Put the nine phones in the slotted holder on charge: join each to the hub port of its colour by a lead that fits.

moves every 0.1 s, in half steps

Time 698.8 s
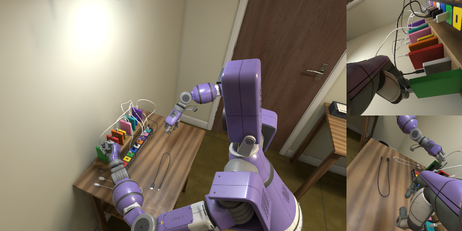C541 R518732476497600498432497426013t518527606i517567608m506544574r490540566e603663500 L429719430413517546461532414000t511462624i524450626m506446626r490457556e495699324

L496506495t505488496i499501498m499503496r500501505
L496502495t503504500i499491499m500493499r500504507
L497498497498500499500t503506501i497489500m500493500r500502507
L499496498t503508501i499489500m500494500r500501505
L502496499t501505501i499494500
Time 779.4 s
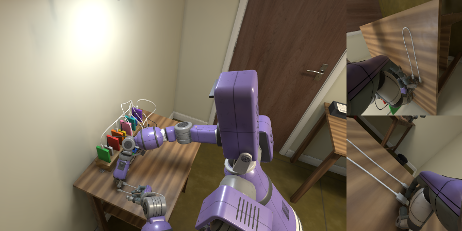C541 R454761407490600499475496403014t517527606i518567607m506544574r490540566e531694439 L473726369417547528448451430020t515471624i523436625m507435625r490460566e516714274

R502510506
R501508502
hold
hold
Rt500505500i500496500
hold
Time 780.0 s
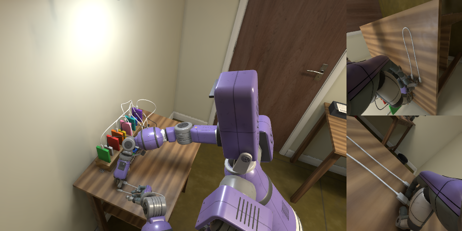C541 R455763407491600499475497403012t517528606i518567607m506544574r490540566e531695439 L473726369417547528448451430020t515471624i523436625m507435625r490460566e516714274

Ri500495500
Ri500495500
hold
Rt500501500i500498500
R500504500t500500499i500498499
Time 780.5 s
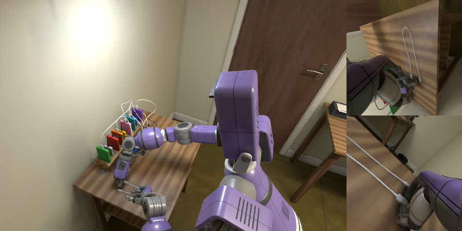C541 R455762407491600499475497403006t517532606i518561608m506544574r490540566e531695439 L473726369417547528448451430020t515471624i523436625m507435625r490460566e516714274

R500510500t501505497i501494497m500500498r500500498
R500514500t501509495i502490494m500500497r500500497
R502514501t501510496m500500497
Rt501511496i502489496m500500497r500500497
Rm500500497r500500497
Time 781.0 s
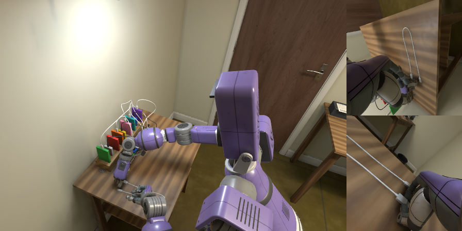C541 R454763407490600499475496403004t518533605i518560606m507544570r490540562e531695438 L473726369416547528448451430020t515471624i523436625m507435625r490460566e516714274

Rm500500497
Rm500500497r500501497
hold
Rm500500497r500501497
hold
